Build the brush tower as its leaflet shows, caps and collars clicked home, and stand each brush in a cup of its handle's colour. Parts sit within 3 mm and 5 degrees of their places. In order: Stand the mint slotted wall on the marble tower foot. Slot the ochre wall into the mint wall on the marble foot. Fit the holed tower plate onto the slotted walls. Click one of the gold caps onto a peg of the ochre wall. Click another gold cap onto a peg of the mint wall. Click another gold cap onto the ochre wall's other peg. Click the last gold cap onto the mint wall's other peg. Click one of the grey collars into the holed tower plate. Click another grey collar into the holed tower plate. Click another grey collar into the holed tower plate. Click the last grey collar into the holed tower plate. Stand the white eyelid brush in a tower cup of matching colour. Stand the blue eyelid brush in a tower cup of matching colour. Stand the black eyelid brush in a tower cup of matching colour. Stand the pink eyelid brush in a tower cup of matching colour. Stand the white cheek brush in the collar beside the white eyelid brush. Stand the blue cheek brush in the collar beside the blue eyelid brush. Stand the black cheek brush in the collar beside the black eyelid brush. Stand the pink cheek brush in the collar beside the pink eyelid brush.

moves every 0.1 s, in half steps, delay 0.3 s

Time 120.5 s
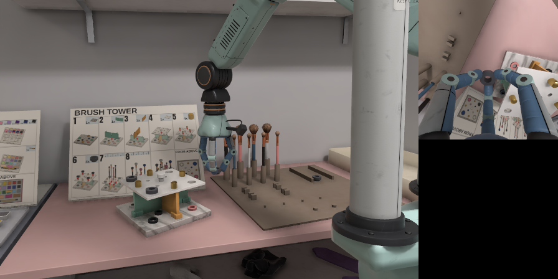C511 R506562463501600500406500467023t500480646i517510646m484509646e550441418

R413482524502490502500
R430496519502494502500
R446512517
R469522511
R490522503i489491494
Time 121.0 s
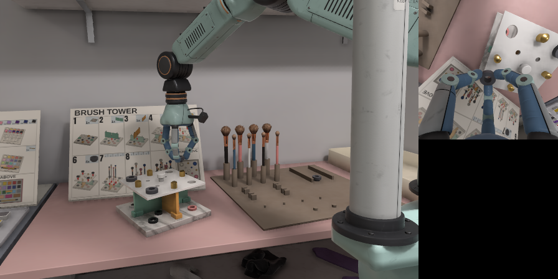C511 R478555471501600500411501455023t500480646i517510646m484509646e538455420

R498514500
hold
hold
hold
hold
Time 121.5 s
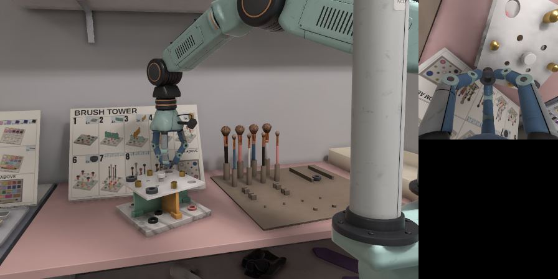C511 R472559473500600500411500455023t500479646i517509646m484509646e533465421

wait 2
R500502500
R500506500
R500510500500500498500
R498512502
R498512500
R500512500
